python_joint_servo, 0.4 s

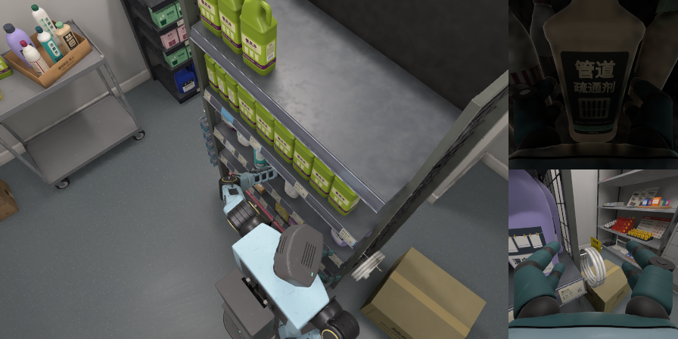R joints -30 -2 -57 96 63 87 8, 289 -57 106, 86 -51 0, -51 -86 1, 90, tips 19 -53 131, 19 53 131, -19 53 131, -19 -53 131. L joints 14 49 -34 70 94 31 56, 622 485 97, 97 23 0, 23 -97 1, 82, tips 19 50 131, 19 -48 131, -19 -48 131, -19 49 131. Torso joints 733. Base. Camera -169 -183 1655, 28 39 -88, 78 -62 -3
right.servo_j([-0.527, -0.039, -0.993, 1.682, 1.105, 1.522, 0.144])
right.gripper.move(0.090)
right.move_thumb(0.019, -0.053, 0.131)
right.move_index(0.019, 0.053, 0.131)
right.move_middle(-0.019, 0.053, 0.131)
right.move_ring(-0.019, -0.053, 0.131)
left.servo_j([0.238, 0.862, -0.600, 1.220, 1.636, 0.545, 0.975])
left.gripper.move(0.082)
left.move_thumb(0.019, 0.050, 0.131)
left.move_index(0.019, -0.048, 0.131)
left.move_middle(-0.019, -0.048, 0.131)
left.move_ring(-0.019, 0.049, 0.131)
torso.move(0.733)
base.move(0.000, 0.000, 0.000)

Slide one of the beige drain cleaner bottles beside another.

right.servo_j([-0.526, -0.040, -0.992, 1.681, 1.106, 1.522, 0.143])
right.gripper.move(0.089)
right.move_thumb(0.019, -0.052, 0.131)
left.servo_j([0.242, 0.858, -0.604, 1.211, 1.631, 0.543, 0.983])
left.gripper.move(0.095)
left.move_thumb(0.019, 0.055, 0.131)
left.move_index(0.019, -0.056, 0.131)
left.move_middle(-0.019, -0.055, 0.131)
left.move_ring(-0.019, 0.056, 0.131)
